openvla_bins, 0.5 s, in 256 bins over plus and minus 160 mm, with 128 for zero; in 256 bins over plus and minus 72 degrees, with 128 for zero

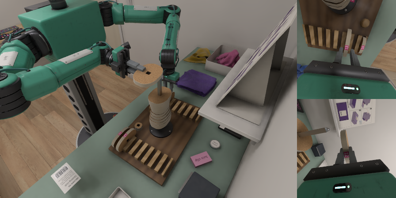R -24 -101 625, 82 42 -39, 1 -68 -73, 15. L 113 -53 966, 8 74 67, -82 -33 47, 24. Base. Camera 776, -7 -72 -69

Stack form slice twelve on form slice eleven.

157 108 168 123 133 124 18 130 134 135 129 127 129 56 128 128 128
